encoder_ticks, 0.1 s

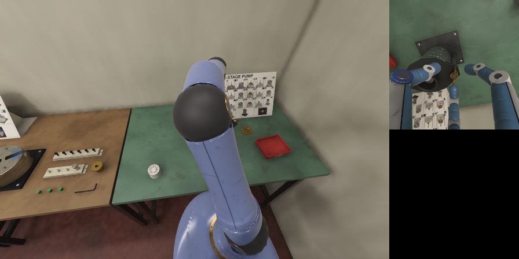R joints -48 26 -64 99 25 70 -67, 493 -5 1121, 0 0 -100, 72 70 0, 45, tips 0 -34 147, 25 14 147, -25 14 147. Torso joints 595. Base. Head -9 49. Camera 17 139 1616, 65 -10 -75, -15 -99 0
1501,2349,1321,3174,2334,2848,1291,45,0,-34,147,25,14,147,-25,14,147,595,0,0,2048,1951,2603

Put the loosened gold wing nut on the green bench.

1539,2383,1334,3131,2359,2870,1318,22,0,-23,143,8,5,139,-8,5,139,595,0,0,2048,1951,2603
